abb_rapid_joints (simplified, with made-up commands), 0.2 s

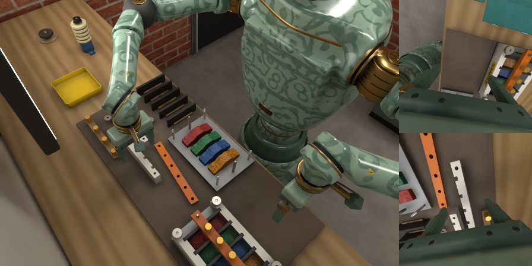R joints 105 21 -103 74 -112 95 -66, 589 -123 883, 0 0 -100, 100 0 0, 86. L joints 108 68 -91 128 133 -113 8, 403 282 956, 0 0 -100, 100 -1 0, 110. Torso joints 252. Base. Camera 737 325 1597, -37 -43 -82, -76 65 1
T_ROB_R: MoveAbsJ [104.8,21.4,-103.1,74.3,-112.2,95.1,-66.5], v10, fine, tool0;
T_ROB_R: g_MoveTo 86.4;
T_ROB_L: MoveAbsJ [108.1,67.5,-90.6,128.1,132.6,-113.3,7.5], v10, fine, tool0;
T_ROB_L: g_MoveTo 110.0;
Set_torso [252.5];
Set_base [0.0,0.0,0.0];

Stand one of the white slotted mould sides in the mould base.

T_ROB_R: MoveAbsJ [103.0,21.3,-103.3,74.1,-113.0,93.2,-65.6], v80, fine, tool0;
T_ROB_R: g_MoveTo 61.7;
Set_base [-0.1,0.0,0.0];
